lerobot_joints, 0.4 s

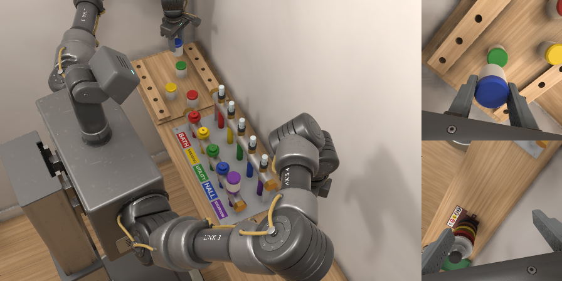R joints 154 43 -131 122 -75 41 -152, 405 -335 387, 0 0 -100, 76 65 0, 110. L joints 110 60 -121 89 -77 10 -127, 500 522 150, 1 0 -100, -90 -44 -1, 40. Torso joints 738. Base. Camera -54 -722 1422, 28 51 -81, 87 -50 -1
{"right_j1.pos": 154.2, "right_j2.pos": 42.7, "right_j3.pos": -130.7, "right_j4.pos": 121.9, "right_j5.pos": -75.1, "right_j6.pos": 41.1, "right_j7.pos": -152.4, "right_grip.pos": 100, "left_j1.pos": 110.1, "left_j2.pos": 60.4, "left_j3.pos": -120.8, "left_j4.pos": 88.8, "left_j5.pos": -76.8, "left_j6.pos": 9.6, "left_j7.pos": -126.8, "left_grip.pos": 37, "t1.pos": 737.8, "forward.pos": 0.0, "left.pos": 0.0, "turn_left.pos": 0.0}

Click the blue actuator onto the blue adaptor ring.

{"right_j1.pos": 154.4, "right_j2.pos": 42.6, "right_j3.pos": -130.7, "right_j4.pos": 121.6, "right_j5.pos": -75.2, "right_j6.pos": 41.4, "right_j7.pos": -152.6, "right_grip.pos": 100, "left_j1.pos": 114.7, "left_j2.pos": 54.2, "left_j3.pos": -122.0, "left_j4.pos": 110.2, "left_j5.pos": -74.3, "left_j6.pos": 9.3, "left_j7.pos": -100.3, "left_grip.pos": 28, "t1.pos": 736.1, "forward.pos": 0.0, "left.pos": 0.0, "turn_left.pos": 0.0}
